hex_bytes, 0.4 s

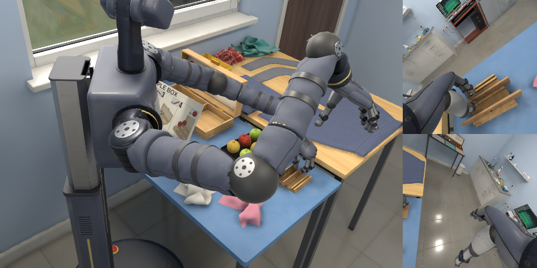R 381 525 777, 0 100 0, 100 0 9, 96, tips 15 -12 123, 21 106 124, 4 106 125, -13 107 122, -28 104 102. L 461 1010 1158, 1 100 0, -70 0 72, 15, tips 15 -32 124, 24 -61 126, 6 -62 126, -10 -40 66, -22 -40 59. Base. Camera 1061, 4 60 80, 100 -7 0

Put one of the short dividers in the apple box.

8008008008008008000008008008008008008008008008008008008008008008007FA80287F800800800D8C800800800800800800800800800800800800800800800800800800
